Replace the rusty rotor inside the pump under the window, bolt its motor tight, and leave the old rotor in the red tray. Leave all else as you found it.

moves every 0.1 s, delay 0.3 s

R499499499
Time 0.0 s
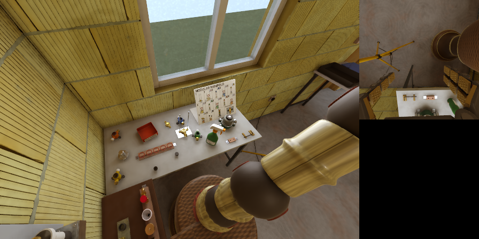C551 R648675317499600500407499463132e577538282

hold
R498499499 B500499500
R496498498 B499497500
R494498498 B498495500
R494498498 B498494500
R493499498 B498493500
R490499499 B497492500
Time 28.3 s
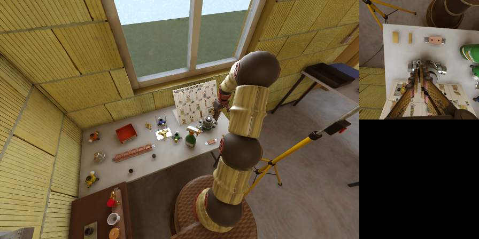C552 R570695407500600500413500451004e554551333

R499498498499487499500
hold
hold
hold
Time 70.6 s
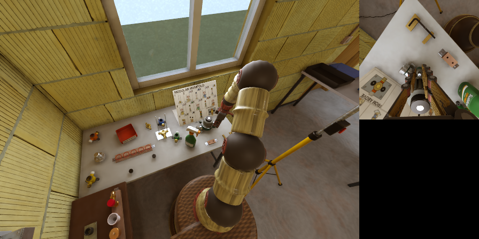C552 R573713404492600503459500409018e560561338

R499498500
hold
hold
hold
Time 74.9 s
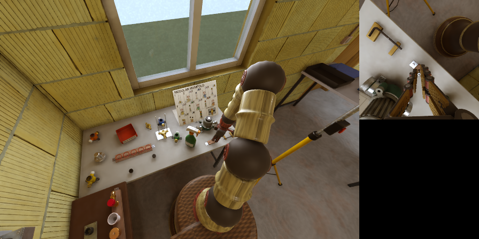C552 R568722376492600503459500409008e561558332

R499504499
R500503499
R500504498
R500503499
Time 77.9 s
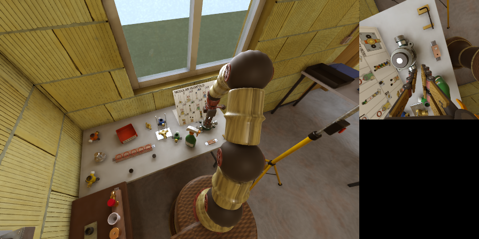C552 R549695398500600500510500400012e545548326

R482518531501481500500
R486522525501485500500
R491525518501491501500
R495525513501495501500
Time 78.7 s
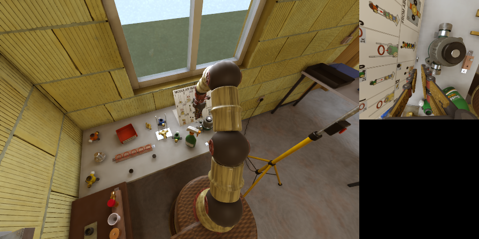C552 R536709421500600499554499416012e538564345

hold
hold
R501498498501509500516
R501498498500519500500
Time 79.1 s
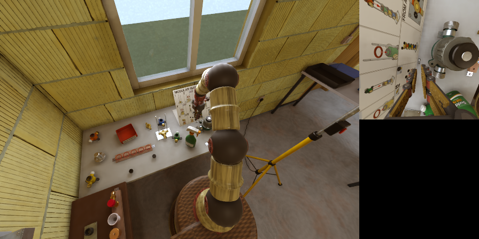C552 R536713422500600499554500416012e538568348

R502498498500531500500
R502498498500538500500
R502499498500543500500
R502498498500544500500
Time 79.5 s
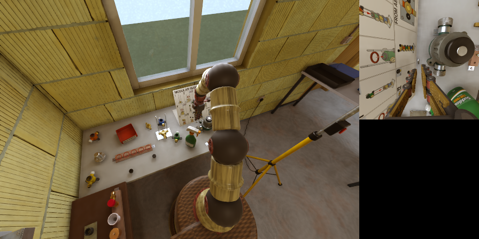C552 R536713422500600500539500408015e538568348

R502498498500544500500
R502498498501544500500
R502498498501544500500
R503499498500542500500
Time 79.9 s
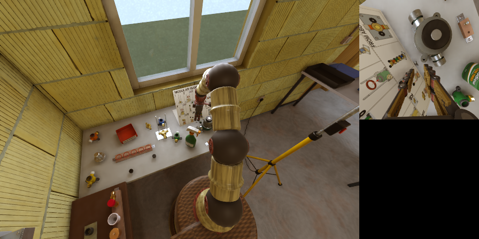C552 R537713422500600500473500404028e538568348

R505504498500533501500
R506510498500523500500
R506514498500512500500
R505516499
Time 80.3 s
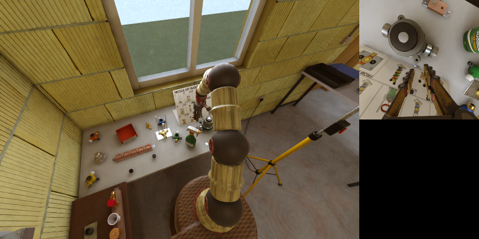C552 R538713421500600500428500430028e539568347

R503517499
R501516499
R499514498
R499513498
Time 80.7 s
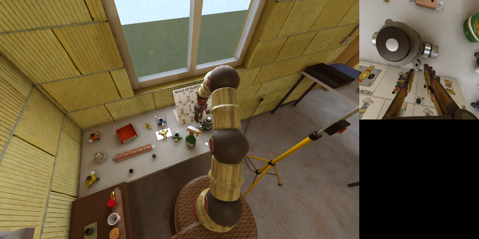C552 R541720421500600500419500442028e540571350

R499507499
hold
R500498499
hold
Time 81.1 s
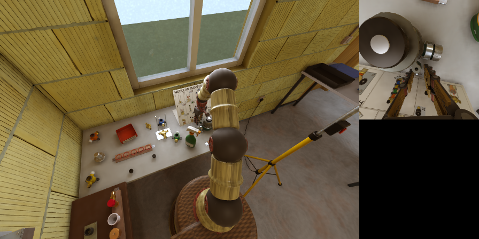C552 R541726421500600500419500442028e540576352

hold
R500501499
R499504499
R499507499
R499506499
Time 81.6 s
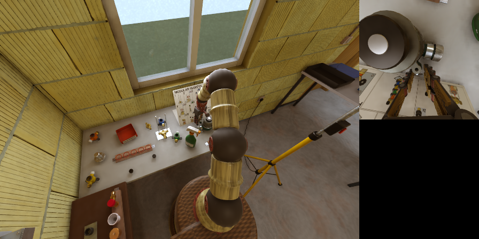C552 R541727421500600500419500442028e540576353

hold
R500499499
hold
hold
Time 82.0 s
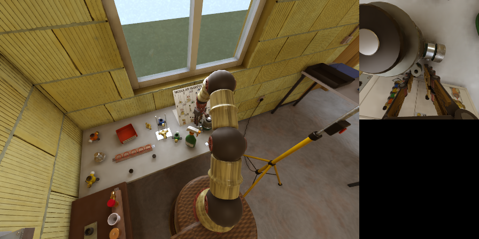C552 R541730421500600500419500442028e540578354

R499498499500500500490
hold
hold
hold
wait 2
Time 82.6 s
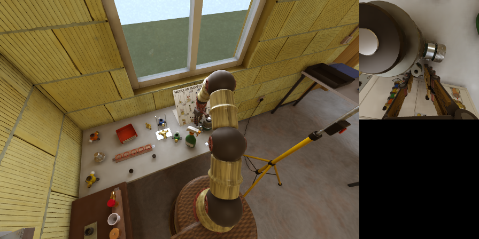C552 R541730421500600500419500442028e540578354

hold
R500499499
hold
hold
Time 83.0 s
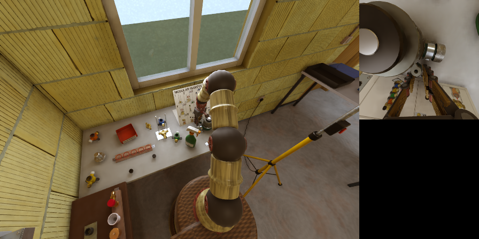C552 R541730421500600500419500442021e540578354

R497496497
R493493494
R484493491
R478495488
R475498484
R476498481
R476498479
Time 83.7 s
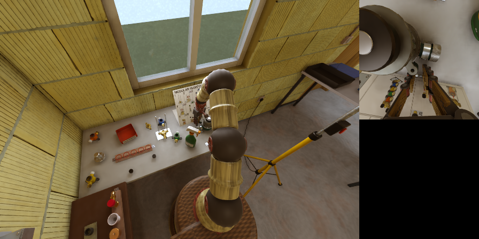C552 R536728419500600500419500442021e537576352

R478499479
R483502482
R490505487
hold
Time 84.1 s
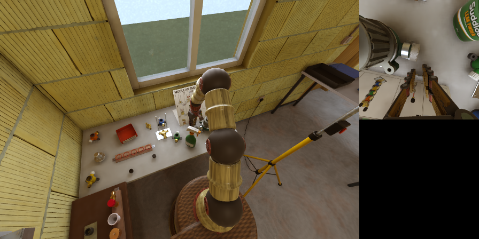C552 R527728412501600500419500442021e531573349

R499500498
Re500500506
hold
hold
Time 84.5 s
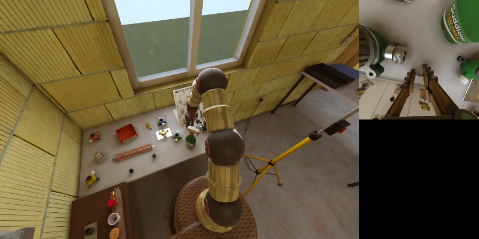C552 R523730408501600500419500442021e530573349

hold
R500499499500500500509
hold
hold
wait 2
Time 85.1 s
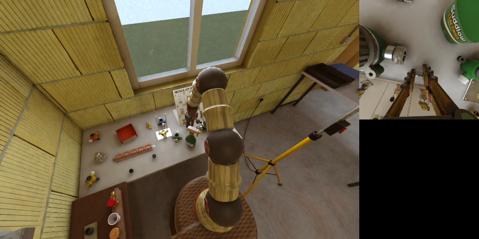C552 R523730408500600500419500442021e530572350

hold
hold
hold
hold
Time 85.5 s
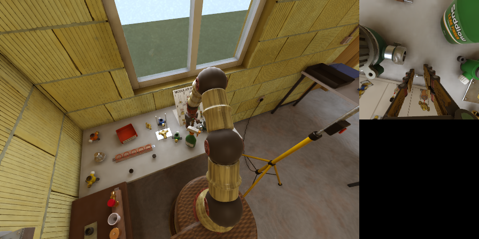C552 R523730408500600500419500442030e530573350

hold
R500492499501500500488
R500487499501497500500
R500487500500485501500
R501493501499471501500
R502497504499461501500
R503498504500457501500
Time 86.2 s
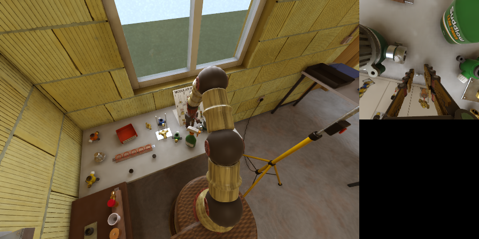C552 R523727408500600500420501441030e530571348

R503498504501455502500
R502498503501454502500
R502498503501454502500
R502498503501456501500
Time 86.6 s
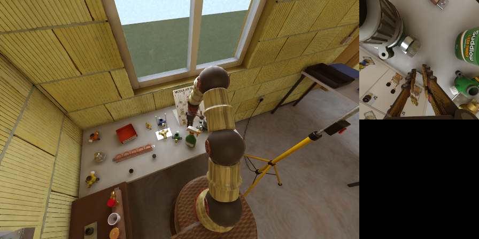C552 R524726410499600499457498410018e531571349

R502498503501463501500
R501498502501472501500
R501498500500485501500
hold
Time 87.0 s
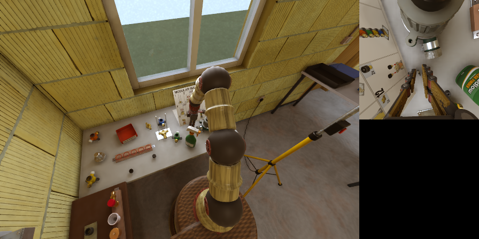C552 R525726411496600498519499402018e533572349

hold
R499498499501500500500
hold
hold
